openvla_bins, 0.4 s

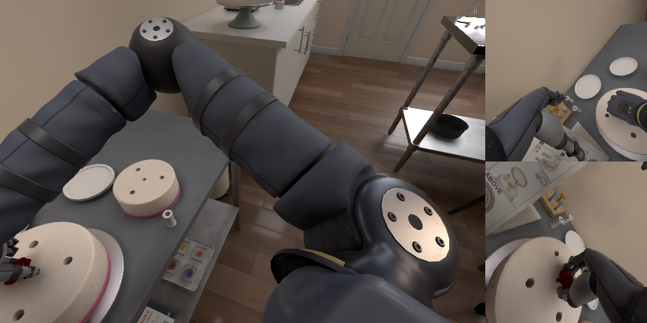R -385 189 383, 4 50 86, -99 -11 11, 16, tips 15 28 124, 24 63 125, 7 55 125, -10 41 63, -22 39 57. L -462 117 174, 0 71 71, 77 45 -45, 96, tips 15 12 123, 21 -106 124, 4 -106 125, -13 -107 122, -28 -104 102. Base. Head -50 45. Camera 511, 0 -71 -71

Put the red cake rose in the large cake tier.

128 129 128 128 128 128 4 128 128 128 128 128 128 128 128 128 128 128 128 128 128 128 128 128 128 128 128 128 255 128 128 128 128 128 128 128 131 128 128 129 128 128 128 128 128 128 128 128 128
